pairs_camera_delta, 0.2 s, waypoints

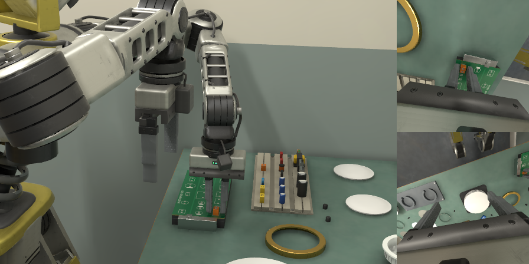R -55 39 915, -2 94 33, 20 -32 93, 110. L 37 154 1277, -2 94 33, -99 -6 11, 18. Base. Camera 1411, 2 -94 -33

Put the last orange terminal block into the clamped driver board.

R: position x=+0 y=+0 z=+0 | L: position x=+2 y=-14 z=-2 rotation rx=+0.0 ry=+0.1 rz=-0.1 | base forward=+0 left=+0 turn_left=+0.0
